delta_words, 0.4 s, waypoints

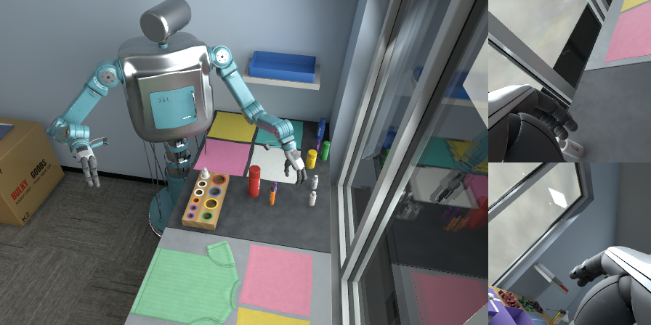R -464 811 769, 33 67 -67, 30 -74 -60, 96, tips 15 -12 123, 21 106 124, 4 106 125. L 233 1048 1040, -1 100 0, -66 -1 75, 46, tips 15 -16 125, 21 -77 126, 4 -77 125. Base. Camera 1193, 1 68 73, 100 -2 0

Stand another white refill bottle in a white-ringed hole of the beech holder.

R right 0t500500500i500500500 L right 117 down 43 away 76 ccw 9 open 1t500500500i500500500m500500500 B500500500
